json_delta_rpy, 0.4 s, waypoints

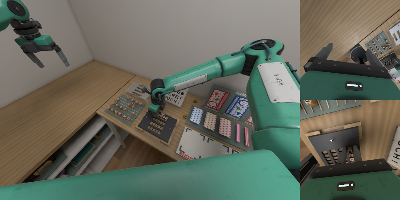R 466 -87 37, 0 0 -100, 80 -60 0, 22. L 644 413 298, 0 0 -100, 0 -100 0, 110. Camera 133 -8 562, 64 -8 -76, -12 -99 0

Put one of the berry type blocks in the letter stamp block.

{"right": {"position": {"x": -0.1, "y": 0.0, "z": 5.6}, "rotation": {"roll": -0.1, "pitch": 0.1, "yaw": 0.0}, "grip": 0.23}, "left": {"position": {"x": 0.2, "y": 0.0, "z": -0.1}, "rotation": {"roll": 0.1, "pitch": 0.0, "yaw": 0.0}}}
